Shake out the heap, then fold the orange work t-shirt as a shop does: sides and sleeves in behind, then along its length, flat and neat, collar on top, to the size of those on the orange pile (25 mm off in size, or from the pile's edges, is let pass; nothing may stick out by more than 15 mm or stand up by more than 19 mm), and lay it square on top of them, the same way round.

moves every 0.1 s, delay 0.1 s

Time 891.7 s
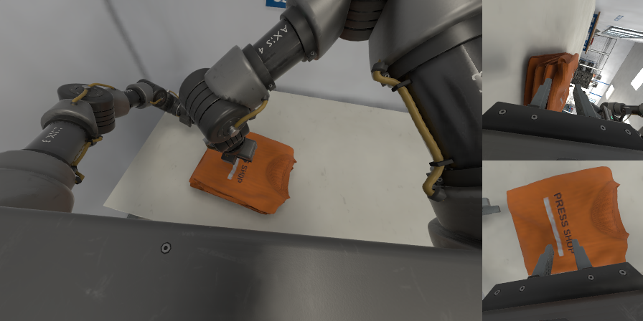C560 R498616319511595529593500464036e535513316 L470637373588531465529405489043e406576332 E505560

R493500480
R495500486
R498500493
hold
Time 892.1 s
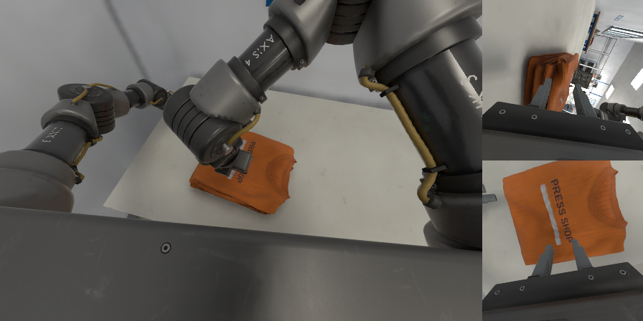C560 R495616313511595529593500464036e530513315 L470637373588531465529405489043e407576332 E505560

hold
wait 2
R501500501499502501503
R502500503499505501506
R504500506499509502500
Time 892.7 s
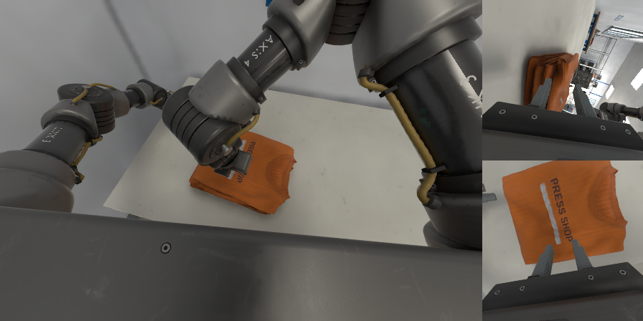C560 R496616313511595528592500462039e532514315 L470637373588531465529405489043e407576332 E505560

R506501507499511502506
R507501508499514503500
R507501509499516503506
R507501509499517503500
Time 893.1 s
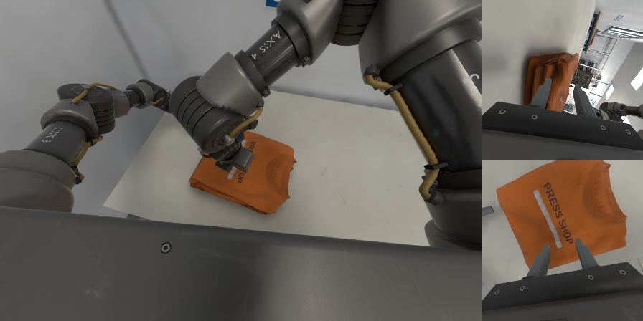C560 R498616316513596525584503446054e536515317 L470637373588531465529405489043e407576332 E505560

R507502509498517503505
R507503508498516504500
R507503508499516504506
R506503507499516503500
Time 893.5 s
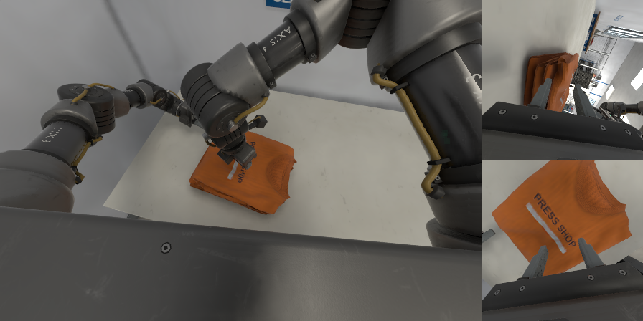C560 R501617320513597519569505428065e542517320 L470637373588531465529405489043e407576332 E505560

R505503507499517503506e510503504
R504504506498517503500
R504504506498517503505
R505504506498517504500
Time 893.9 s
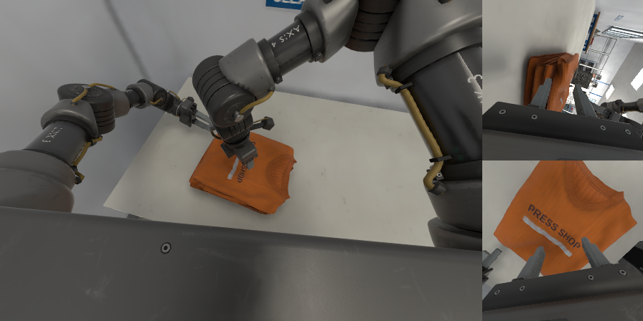C560 R502618323513598514550506413076e546520322 L470637373588531465529405489043e407576332 E505560

R505505505499516504506
R504505505499516503500
R503505504499516503506
R502506504499516503500
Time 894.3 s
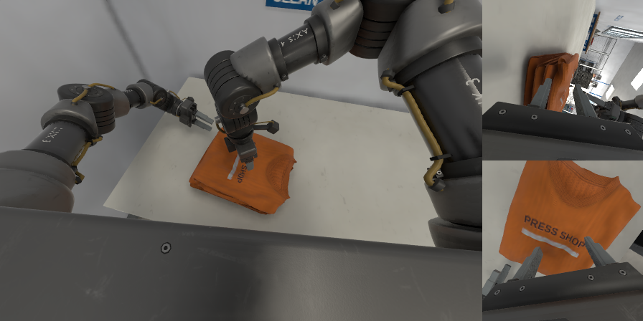C560 R504620325511599509528506404088e550523324 L470637373588531465529405489043e406576332 E505560

R502507504499517504505
R502507503498517504500
R502507502498516504506
R502508502499516503500
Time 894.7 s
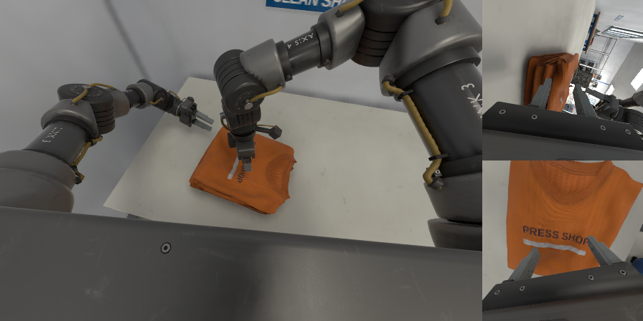C560 R505623326507600505504504400099e555528326 L470637373588531465529405489043e406576332 E505560

R501509502499517503506e508509503
R501509501498517503500e509510503
R500509501498516504505e511511503
R500509500499516504500e510513503
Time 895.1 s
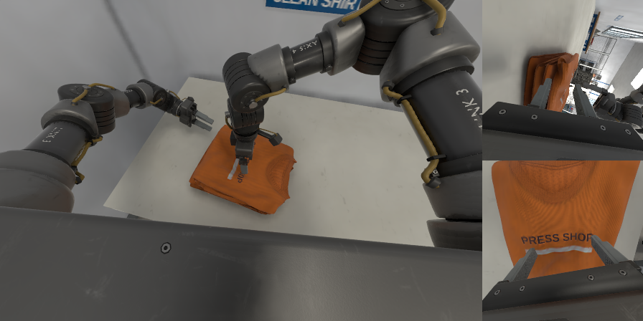C560 R506627327504600501480502402110e559532327 L470637373588531465529405489043e407576332 E505560

R500510500499515503500e507511502
R500514499499509502500
R500518499
R499516500
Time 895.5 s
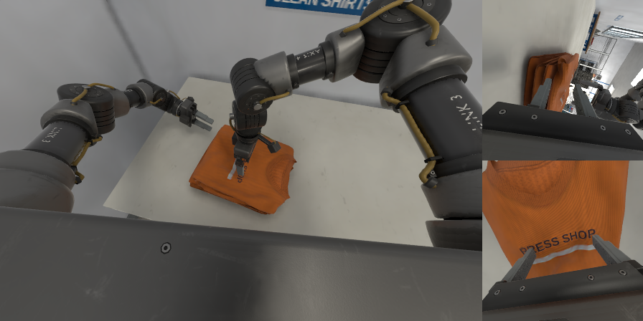C560 R505632327500600499464499407110e560537328 L470637373588531465529405489043e406575332 E505560

R500513500
R501507500
hold
R500500500
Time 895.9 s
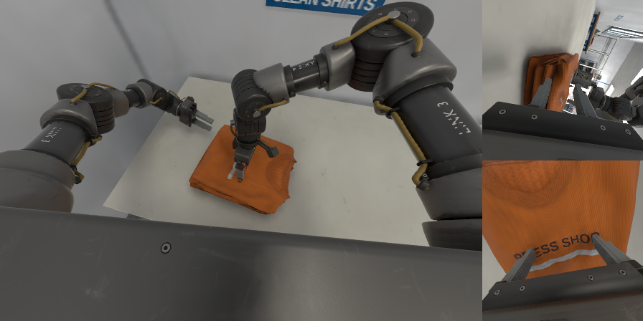C560 R505636327500600499464499407110e560540328 L470637373588531465529405489043e406575332 E505560

hold
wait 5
R500501500
R500503500
R500504500
